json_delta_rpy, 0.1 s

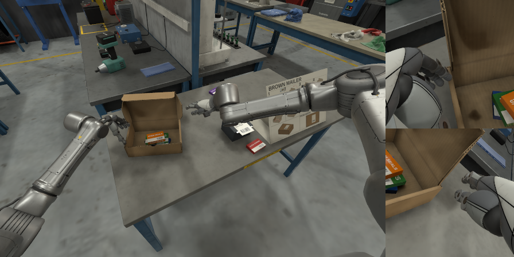R 693 -132 148, 0 0 -100, 88 47 0, 39, tips 30 105 101, 29 154 104, 5 165 110, -19 156 105. L 731 233 93, 0 -44 -90, -100 -9 5, 95, tips 9 5 134, 25 -106 136, 6 -106 135, -11 -106 131. Base. Head -8 46. Camera 135 -12 704, 69 -9 -72, -14 -99 0

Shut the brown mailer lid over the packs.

{"right": {"position": {"x": 0.7, "y": -0.4, "z": 0.2}}, "left": {"grip": 0.90, "thumb": {"thumb_x": 0.1, "thumb_y": -1.2, "thumb_z": 1.0}}}
